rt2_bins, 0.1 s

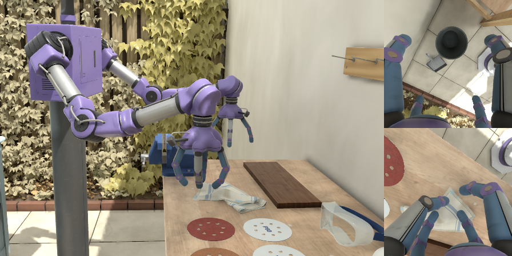R 645 -505 938, 0 0 -100, 7 100 0, 34, tips 0 -9 179, 47 0 179, 0 45 179, -47 0 179. L 737 258 892, 0 0 -100, 0 -100 0, 195, tips 0 110 179, 110 0 179, 0 -110 179, -110 0 179. Camera 717 -1598 1354, -9 97 -22, 99 10 3

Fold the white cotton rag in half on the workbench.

0 128 128 125 128 128 129 210 128 128 128 128 128 128 128 128 128 128 128 128 128 128 128 128 128 128 0 128 128 128 128 128 128 128 128 128 128 128 128
